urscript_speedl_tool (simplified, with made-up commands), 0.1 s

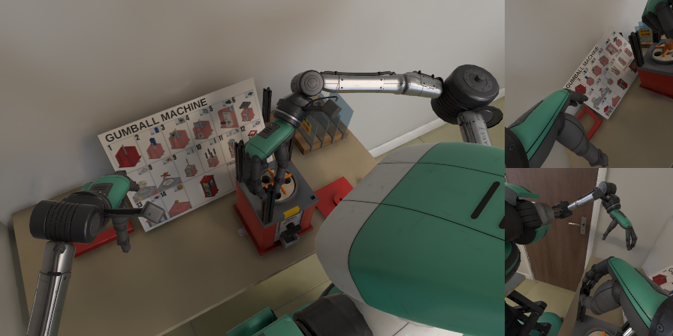R 37 621 364, 6 84 -54, -88 -20 -42, 18, tips 15 30 124, 24 63 126, 7 62 126, -10 42 56, -22 42 51. L -227 609 300, -1 100 0, 9 0 -100, 96, tips 15 16 121, 21 -108 123, 4 -110 123, -13 -111 119, -28 -108 100. Base. Camera 925, 1 83 56, 100 -1 0

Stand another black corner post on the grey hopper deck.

right: speedl(in_tool([-0.001, -0.003, -0.036, 0.00, 0.00, 0.00]), a=5)
right: rq_move(201)
right: set_thumb([0.000, -0.019, -0.001])
right: set_index([0.000, 0.000, 0.000])
right: set_middle([0.000, 0.000, 0.000])
right: set_ring([0.000, 0.000, 0.000])
right: set_little([0.000, 0.000, 0.000])
left: speedl(in_tool([0.000, 0.000, 0.000, 0.00, 0.00, 0.00]), a=5)
left: rq_move(0)
left: set_thumb([0.000, 0.000, 0.000])
left: set_index([0.000, 0.000, 0.000])
left: set_middle([0.000, 0.000, 0.000])
left: set_ring([0.000, 0.000, 0.000])
left: set_little([0.000, 0.000, 0.000])
set_base([0.000, 0.000, 0.00])
